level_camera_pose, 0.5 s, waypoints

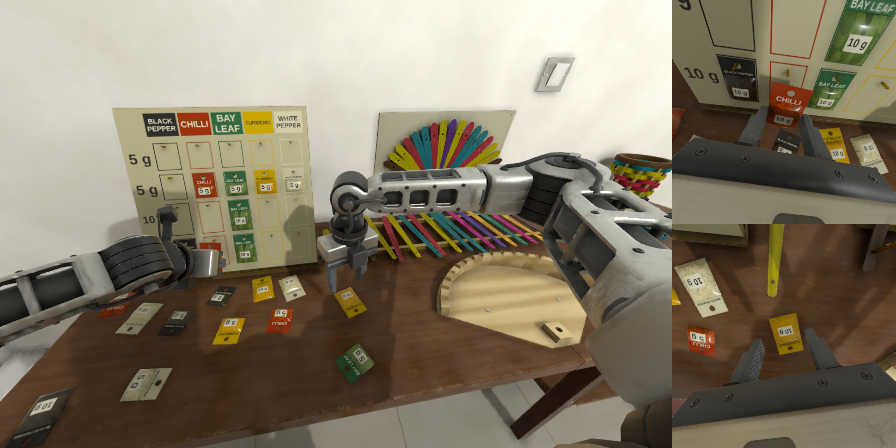R 23 363 350, -1 100 3, 89 -1 45, 58. L -284 338 378, -12 66 74, 99 8 9, 45. Base. Camera 420, 0 53 85, 100 0 0
R506591338499600503589499545058 L429585345488566574599508509045 B500500500

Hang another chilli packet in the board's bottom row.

R507593337500600500589500546058 L428585348488565575599500516042
